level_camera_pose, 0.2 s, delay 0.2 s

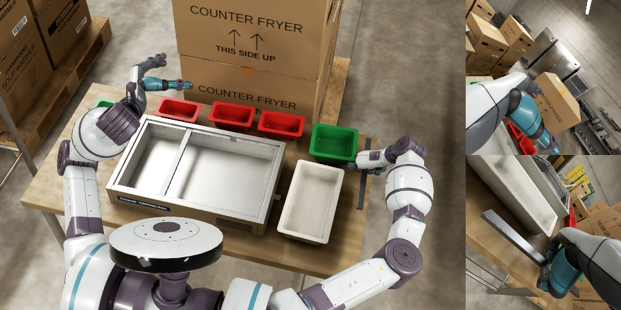R 466 1632 1206, 8 95 30, -97 0 26, 5, tips 24 42 133, 26 79 134, 9 56 78. L -180 1027 1105, 81 20 54, 57 -8 -82, 119, tips 21 13 152, 30 -130 154, 6 -130 154. Base. Camera 1678, -1 78 62, 100 2 0
R617908551508595530403500526005t500500500i500500500m500500500 L455757526581520554557492418119t500500500i500500500m500500500 B500500500

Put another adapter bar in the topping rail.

R610886551508595530403500525000t501506498i501494498m500500501
